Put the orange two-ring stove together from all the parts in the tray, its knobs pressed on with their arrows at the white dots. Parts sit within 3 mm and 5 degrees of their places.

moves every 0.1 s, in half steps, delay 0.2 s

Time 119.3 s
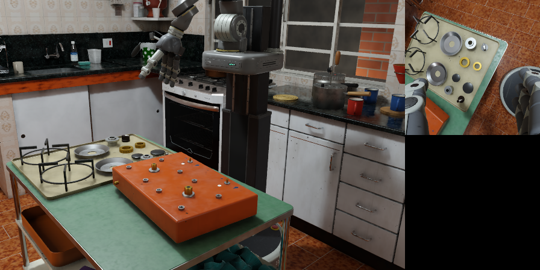C518 R453563631458591493542526587152t500408676i530590678m500590678r470590678e519422682

hold
B500500502
B500500508
B500500516
B500500525
B500500533
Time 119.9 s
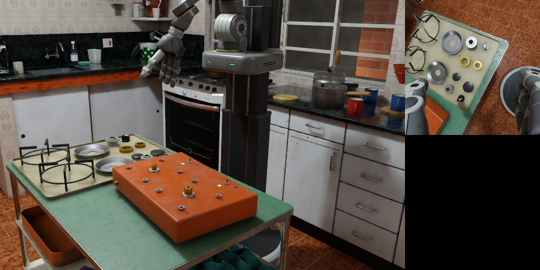C518 R455563629459591492540526588152t500408676i530590678m500590678r470590678e520422682

R502500499 B500500540
B500500546
B500500553
B500500559
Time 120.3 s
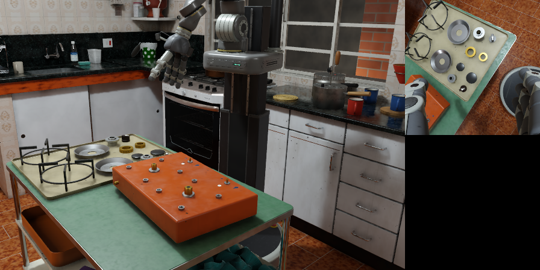C518 R465564620460591488529526592152t500408676i530590678m500590678r470590678e523422679

B500500564
B500500569
R502500499 B500500573
B500500577
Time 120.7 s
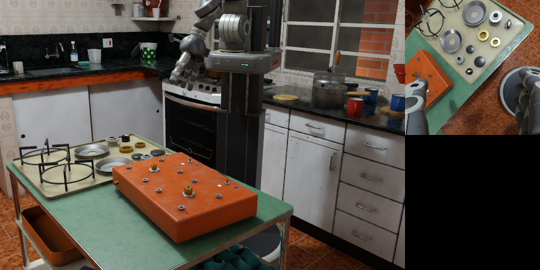C518 R483564607463591480511526596152t500408676i530590678m500590678r470590678e528422677

B500500580
B500500581
B500500581
B500500582
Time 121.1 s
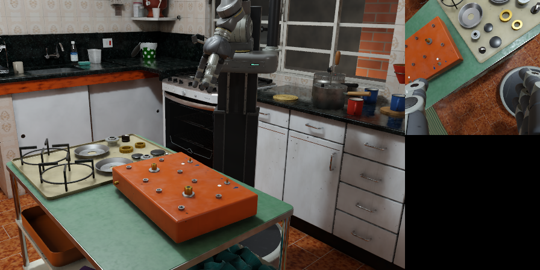C518 R505564597468591473491526596152t500408676i530590678m500590678r470590678e534422675

B500500582
B500500580
B500500577
B500500575
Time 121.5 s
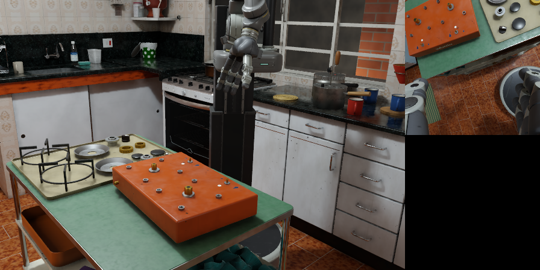C518 R536564592477591465464525590152t500408676i530590678m500590678r470590678e543422674

B500500571
B500500567
B500500562
B500500556
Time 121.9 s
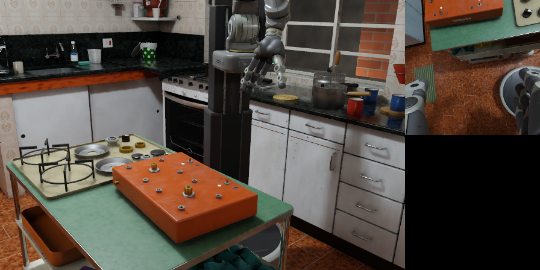C518 R561564594485591461446525580152t500408676i530590678m500590678r470590678e550422676

B500500549
R499500498 B500500542
B500500536
R497500499 B500500528
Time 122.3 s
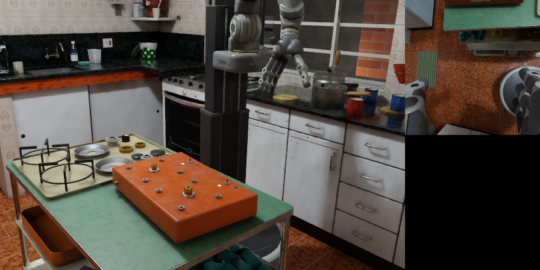C518 R577564598491591459435526571152t500408676i530590678m500590678r470590678e553422678

B500500520
B500500512
B502500505
B511500500
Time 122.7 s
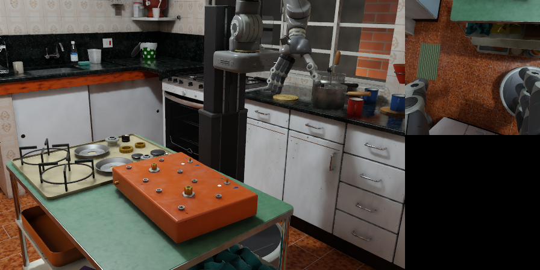C518 R585564601494591458429526566152t500408676i530590678m500590678r470590678e556422679

R499500498 B526500499
B538500500
B541500500
B533500500
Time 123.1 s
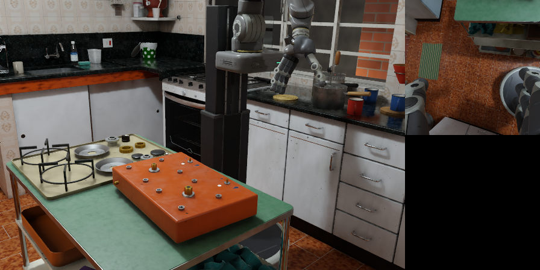C518 R590563593494591458429526566152t500408676i530590678m500590678r470590678e561422671

B518500500
B504500497
B499500490
B499500480
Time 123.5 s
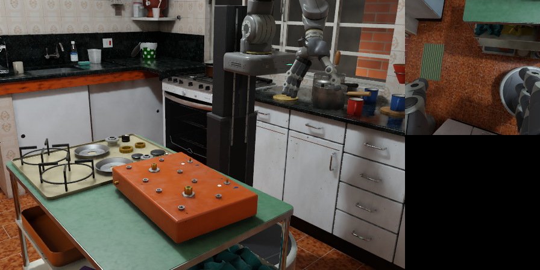C518 R595564585494591459429525566152t500408676i530590678m500590678r470590678e566422663

B500500470
B500500462
B500500454
R498498501 B500500447
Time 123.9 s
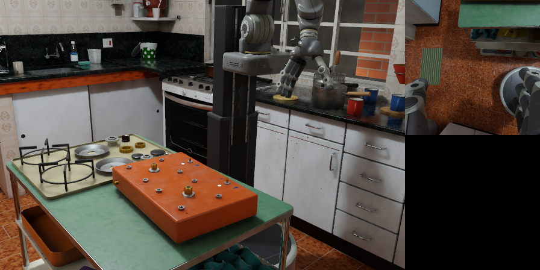C518 R586564582490591459435525572152t500408676i530590678m500590678r470590678e564422662

R497500499 B500500440
B500500434
B500500429
B500500425
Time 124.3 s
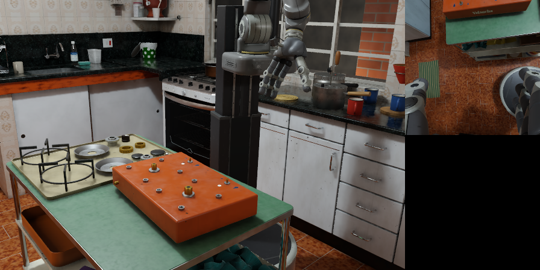C518 R566564577483591461449526582152t500408676i530590678m500590678r470590678e559422660

B500500422
B500500421
B500500420
B500500420
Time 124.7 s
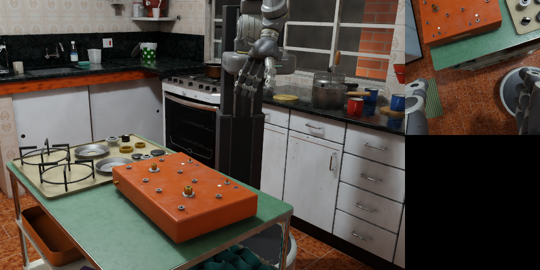C518 R543564576476591466467526591152t500408676i530590678m500590678r470590678e553422659

B500500421
B500500424
B500500427
B500500432
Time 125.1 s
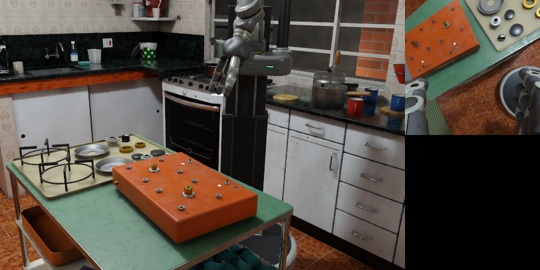C518 R512564582468591473493526596152t500408676i530590678m500590678r470590678e544422659

B500500438
B500500444
B500500450
B500500459
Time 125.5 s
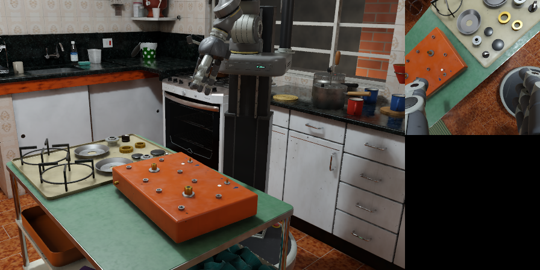C518 R494564590463591479509526596152t500408676i530590678m500590678r470590678e539422660

B500500467
B500500476
R502500499 B500500485
hold
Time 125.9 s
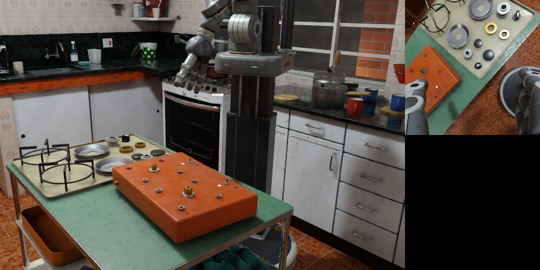C518 R482564598461591484521526594152t500408676i530590678m500590678r470590678e535422662

R502500499
hold
hold
hold
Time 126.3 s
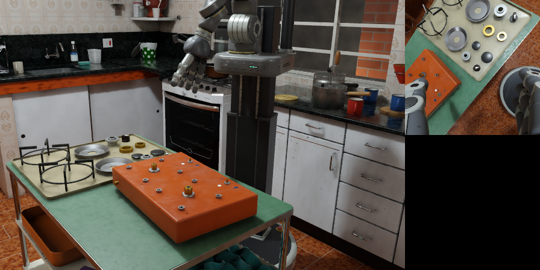C518 R481564599461591485522526594152t500408676i530590678m500590678r470590678e535422662

hold
R500500500499502498500
R502502499497504499500
R501504497497506497500
R501506497496510495500
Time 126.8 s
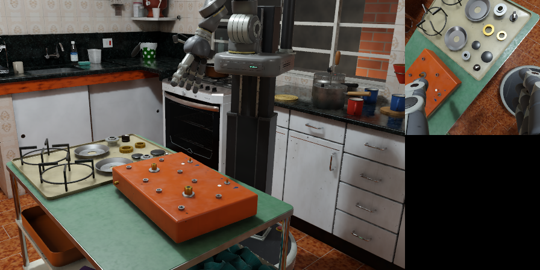C518 R482564599461591484524526593152t500408676i530590678m500590678r470590678e535422662

R501508497493514494500
R503510497491516493500
R505510496490520491500
R505512496489524489500
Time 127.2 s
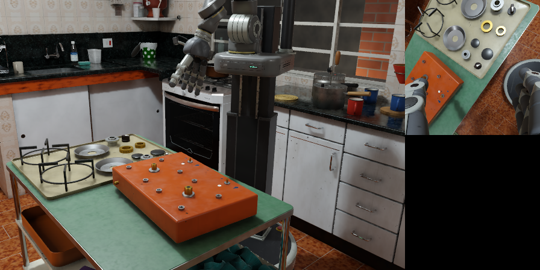C518 R482565598464592483534530589152t500408676i530590678m500590678r470590678e534422661

R504512494487526488500
R503514492486528486500
R503516492486530486500
R503516490485534485500e479504491
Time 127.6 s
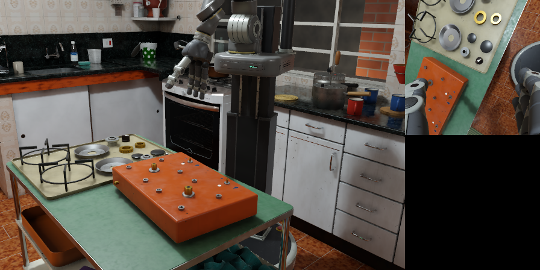C518 R483568596468593481554534577152t500408676i530590678m500590678r470590678e532423659

R504516488482538483500e477504492
R502516488482540482500e479504491
R504516488481542480500e478506489
R501516487479546480500e477506490
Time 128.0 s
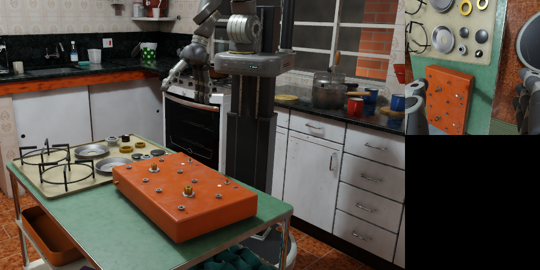C518 R484572594474594478577534554152t500408676i530590678m500590678r470590678e528424656

R500516485479548480500
R498514484480550478500
R497514482479552476500
R492514481477554475500
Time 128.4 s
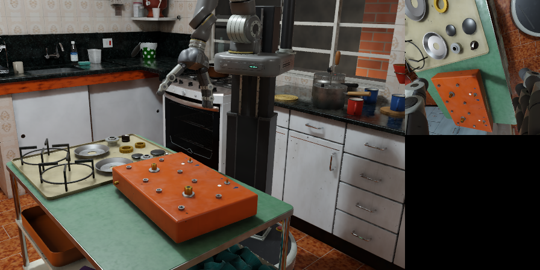C518 R484575590479594472595526516152t500408676i530590678m500590678r470590678e523425654

R491514482477556475500
R489512483477558475500
R488510481476558473500
R484508481475560471500e463512500
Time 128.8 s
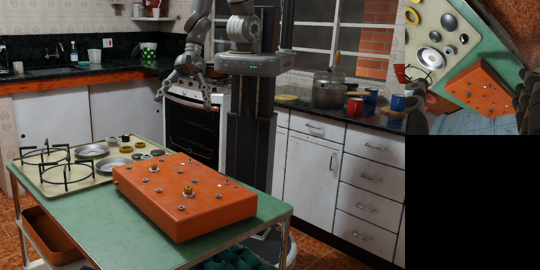C518 R482578586483592464595506470152t500408676i530590678m500590678r470590678e516427652

R478508483477562470500
R477508481475564469500
R474506483475564469500
R469504487475562469500e465514504
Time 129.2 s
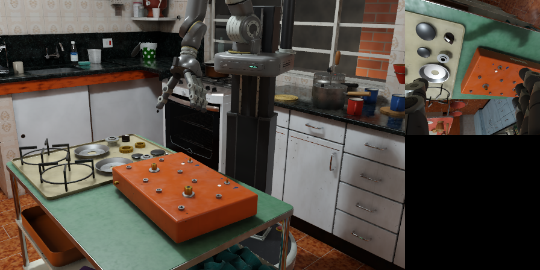C518 R478580582483588455569478431152t500408676i530590678m500590678r470590678e508430652

R465504488475564469500e467514503
R466504490475564469500e464516506
R462502492475562469500e465516510
R459500495473562470500
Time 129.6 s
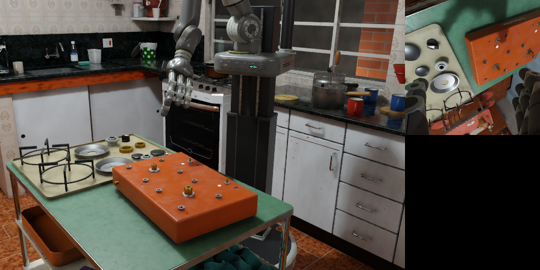C518 R470580579479583448521451415152t500408676i530590678m500590678r470590678e500433653

R456500498473562470500
R455500501473560470500
R454500504471560471500e467516514
R453500506472560473500
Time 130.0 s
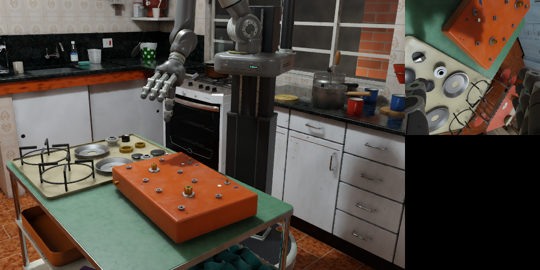C518 R461580578472577443469436429152t500408676i530590678m500590678r470590678e492437657

R456500509473556472500
R456500514472554475500
R453500517472554475500e473518518
R455500516473552476500e476516516
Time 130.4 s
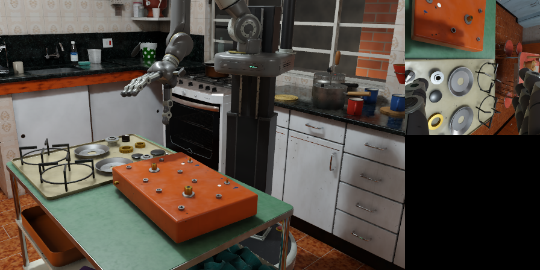C518 R450580580462572442431436466152t500408676i530590678m500590678r470590678e485441660

R457500517474550478500e475516519
R457500522475548480500e477516518
R460500523475544480500e478516520
R462502524475542482500e480516519
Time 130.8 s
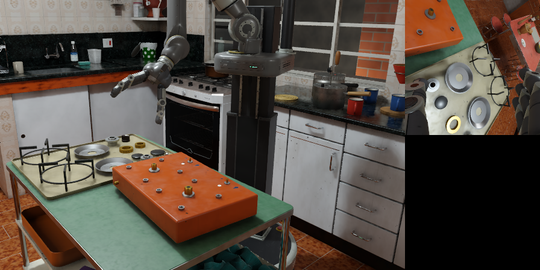C518 R440580584451567444416447509152t500408676i530590678m500590678r470590678e480444665

R467502524476540484500e482516518
R469500524477538486500e483514518
R470500523479534487500
R473502524482532488500
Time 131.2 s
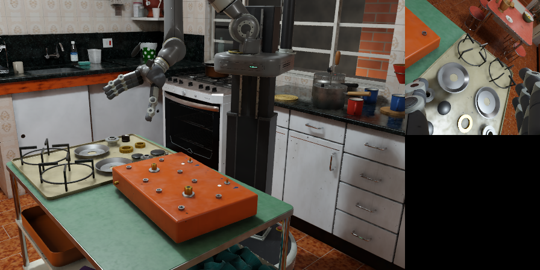C518 R432580590443564448418463544152t500408676i530590678m500590678r470590678e476447669

R476502521483530490500
R480502519484526492500
R482502518486522493500
R483500518487520495500
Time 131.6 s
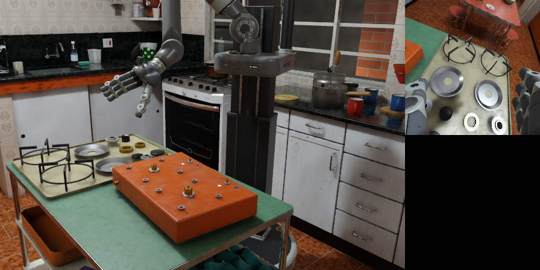C518 R427581595438563453428477566152t500408676i530590678m500590678r470590678e473450673

R486500514489516494500
R489500511491514495500
R492500507494510496500
R494502507495506498500
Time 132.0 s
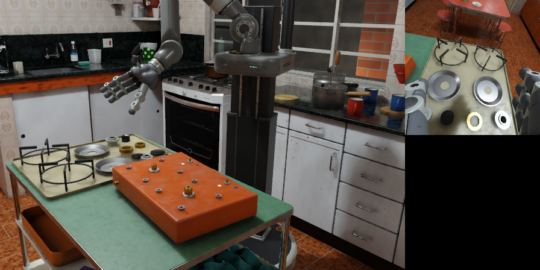C518 R423581598435562457437487576152t500408676i530590678m500590678r470590678e472451676

R497502503497504499500
R499500503
hold
hold
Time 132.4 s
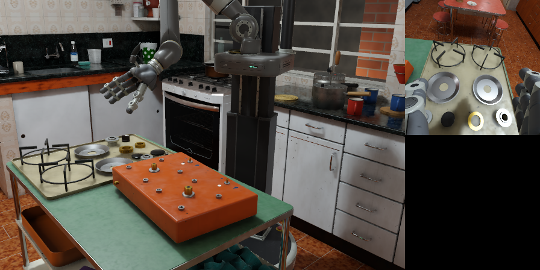C518 R423581599434562457439489579152t500408676i530590678m500590678r470590678e471452676

R500482500t500504500i500496500m500496500r500496500
R496468500t500505500i500495500m500495500r500495500
R474482504501502502500
R447510509502506504500t500503501i500499500m500499500r500499500
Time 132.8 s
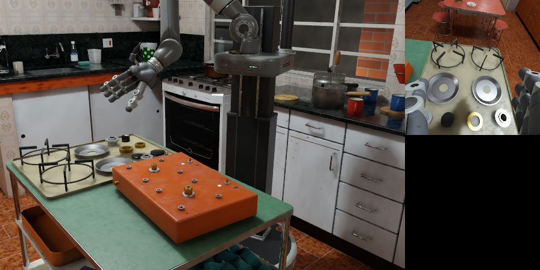C518 R422579599434562457439489579152t500410676i530588678m500588678r470588678e473451676

R428538510503508503500t500515504i500493502m500493502r500493502
R425556511503508503500t500504502i500498501m500498501r500498501
R430562509502506504500t500514503i500492502m500492502r500492502
R433566510502506504500t500494498i500503499m500503499r500503499
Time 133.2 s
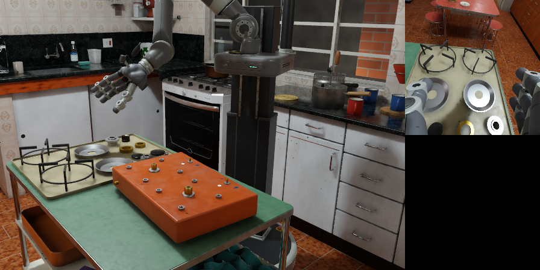C518 R408584601430561462444486581139t500420679i530582680m500582680r470582680e467456675

R437574510503506503500t500503500i500498500m500498500r500498500
R445580509503506503500t500491496i500504498m500504498r500504498
R459584506502504504500
R472584505501504502500
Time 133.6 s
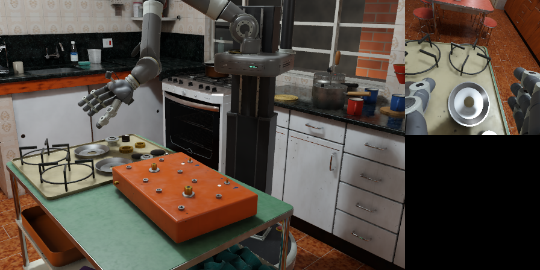C518 R394600604428560466447484583138t500420678i530581679m500581679r470581679e457472674

R484568504t500497499
R496548500
R502524499
hold
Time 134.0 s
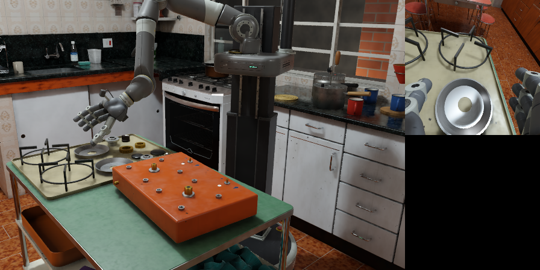C518 R390614604427560468449483584146t500414676i530584678m500584678r470584678e452485672

hold
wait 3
R500512500
R500526500
R500542500
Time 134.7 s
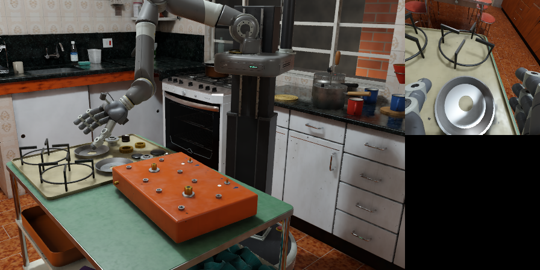C518 R390616604427560468449483584147t500414676i530584678m500584678r470584678e450488672

R502548499
R502542499
R502532499
R500516500
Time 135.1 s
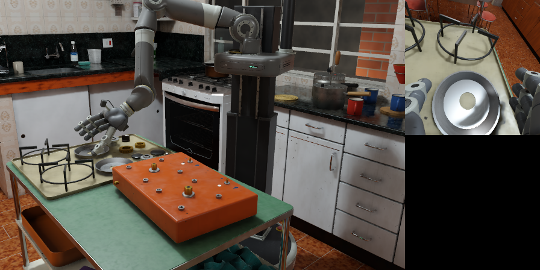C518 R390625604427560468449483584147t500414676i530584678m500584678r470584678e448497671

hold
hold
R500504500503500501500
hold
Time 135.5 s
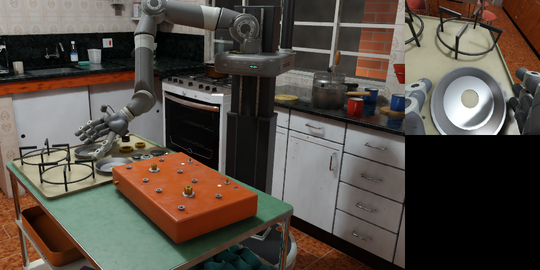C518 R390628604427559467449484585147t500414676i530584678m500584678r470584678e448499672

Rt500505500i500496500m500496500r500496500
R500502500t500513500i500488500m500488500r500488500
R501500502i500488500m500488500r500488500
Rt500511500i500489500m500489500r500489500
Rt500501501i500495500m500496500r500501500
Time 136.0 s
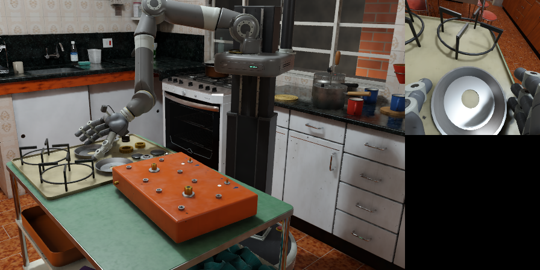C518 R390628604427559467449484584133t500420676i530576678m500576678r470576678e448499671

Rt500496501i500501500m500501500r500498501
Rt500500501i500501500m500501500r500496501
Rt500504502i500499501m500498501r500494501
Rt500506502
